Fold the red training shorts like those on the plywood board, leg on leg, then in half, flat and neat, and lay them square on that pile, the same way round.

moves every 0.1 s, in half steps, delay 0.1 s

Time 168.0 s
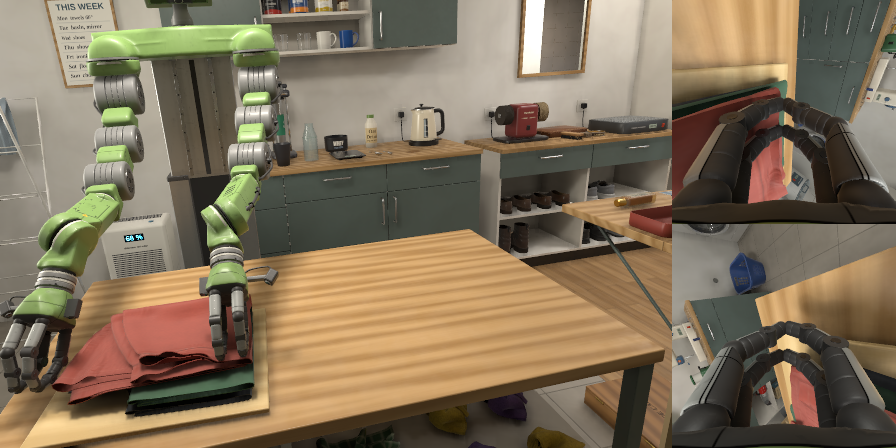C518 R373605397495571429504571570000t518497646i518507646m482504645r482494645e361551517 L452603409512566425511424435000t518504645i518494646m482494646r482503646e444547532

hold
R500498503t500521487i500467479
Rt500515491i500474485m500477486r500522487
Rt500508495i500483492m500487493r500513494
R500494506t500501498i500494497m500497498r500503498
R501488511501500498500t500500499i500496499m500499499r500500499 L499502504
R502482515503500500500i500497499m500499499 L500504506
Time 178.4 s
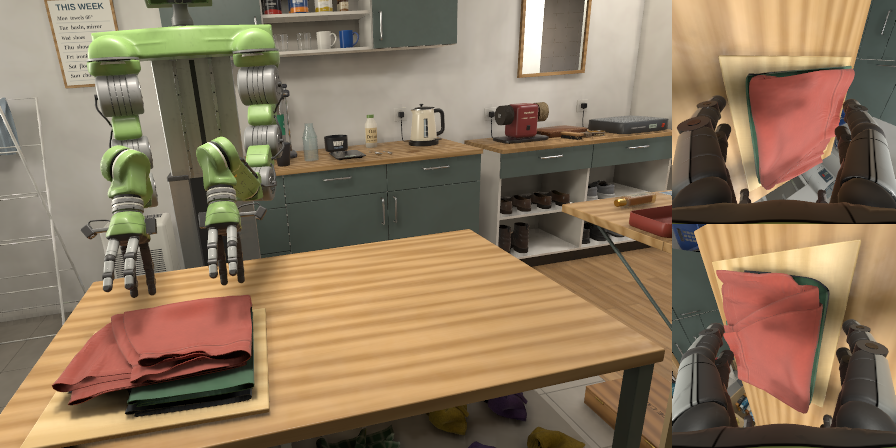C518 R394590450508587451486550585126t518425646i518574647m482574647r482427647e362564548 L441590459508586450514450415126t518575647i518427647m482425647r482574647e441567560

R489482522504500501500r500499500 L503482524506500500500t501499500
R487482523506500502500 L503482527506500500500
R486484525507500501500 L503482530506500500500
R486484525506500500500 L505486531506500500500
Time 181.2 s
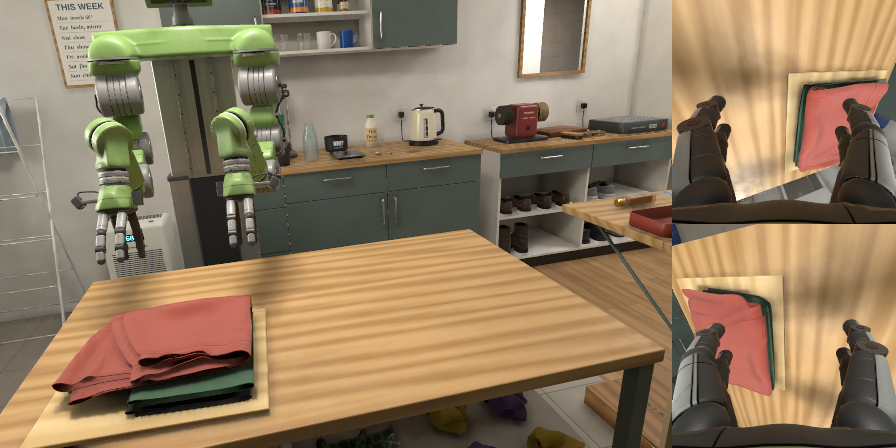C518 R382583473505595469484531594126t518426646i518574647m482574647r482426647e357560557 L445582486505595469515469406126t519574647i518427647m482425647r482574647e444564570

hold
hold
R500496503e500492500 L500496503
R500484503e499480502 L500484503e501488496
R500468503e500466500 L500468503e500474494
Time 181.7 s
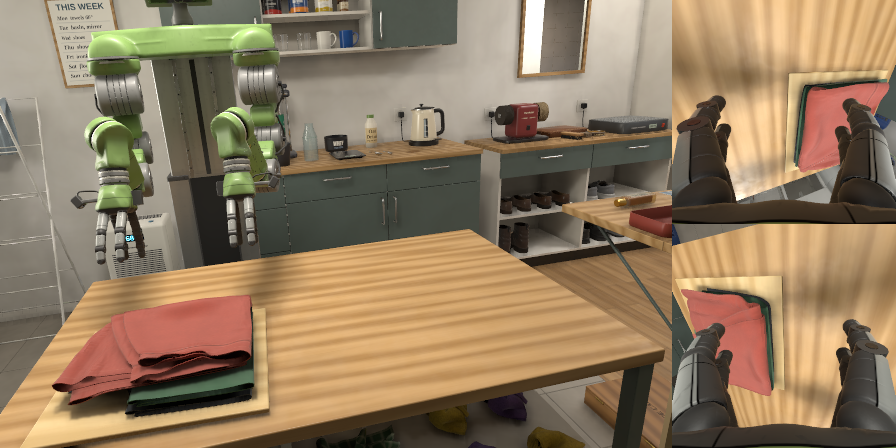C518 R381582473505595469484531594126t518426646i518574647m482574647r482426647e357559557 L445582486505595469515469406126t519574647i518427647m482425647r482574647e444564570

R500454503e500456497 L500454503e500458494
R499446502e501450496 L500444503e501448496
R499446502e501450496 L500446503e500448497
R500450503e500452497 L499452502e500452497
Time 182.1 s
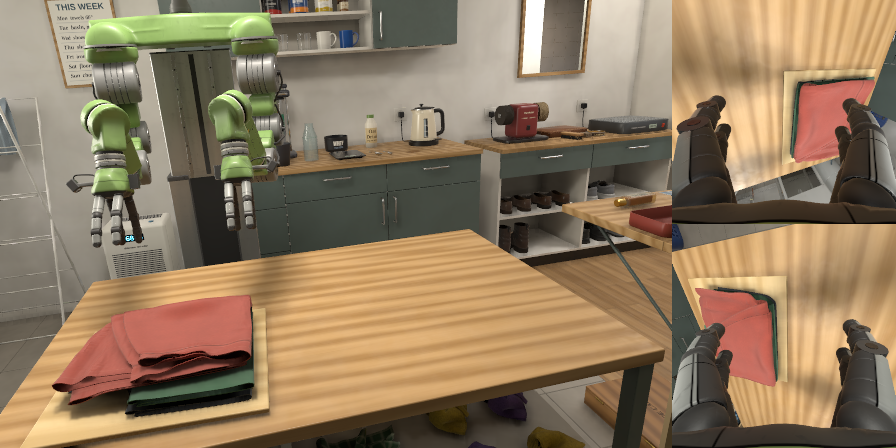C518 R381572473505595469484531594126t518426646i518574647m482574647r482426647e357550557 L445572486505595469515469406126t519574647i518427647m482425647r482574647e444556570

R500450503e500452497 L499452502e500454497
R499454502e500454497 L500454503e500454497
R499462502e500460500 L500462503e500458500
R500476503e500472500 L500476503e500472500
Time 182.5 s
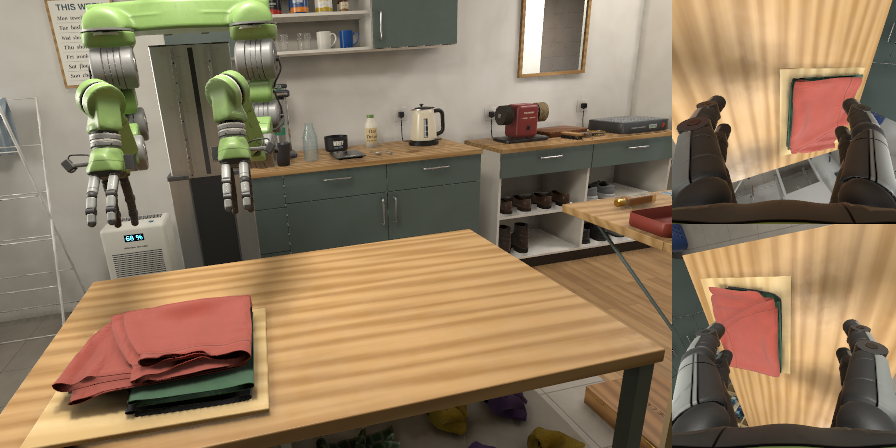C518 R381562473505595469484531594126t518426646i518574647m482574647r482426647e357540557 L445562486505595469515469406126t519574647i518427647m482425647r482574647e444546570

Re500488500 Le499486502
hold
hold
hold
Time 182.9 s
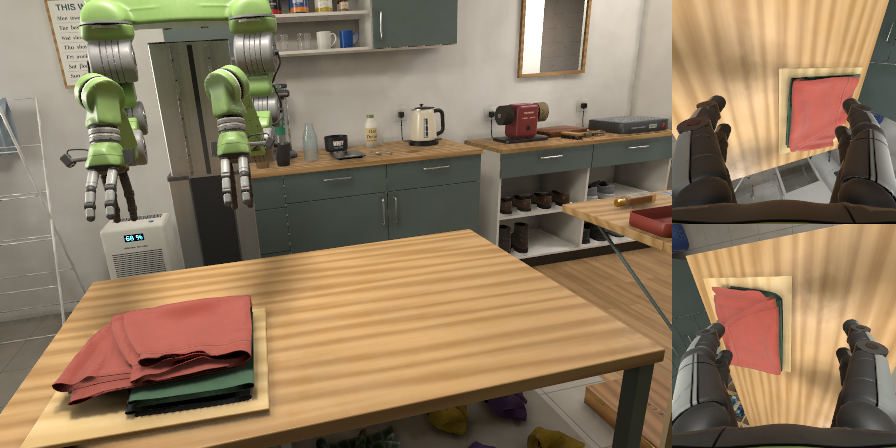C518 R381560474505595469484531594126t518426646i518574647m482574647r482426647e357536558 L445560486505595469515469406126t519574647i518427647m482425647r482574647e444542570

hold
hold
hold
hold
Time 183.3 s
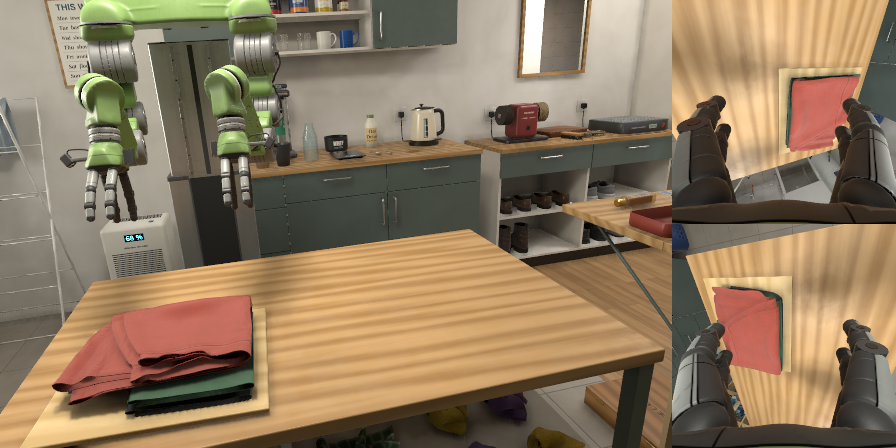C518 R381560474505595469484531594126t518426646i518574647m482574647r482426647e357536558 L445560486505595469515469406126t519574647i518427647m482425647r482574647e444542570

hold
hold
hold
hold
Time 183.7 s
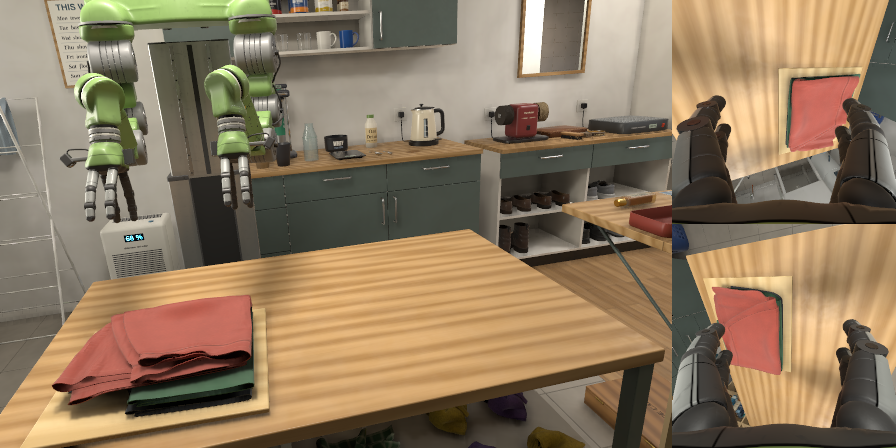C518 R381560474505595469484531594126t518426646i518574647m482574647r482426647e357536558 L445560486505595469515469406126t519574647i518427647m482425647r482574647e444542570

done
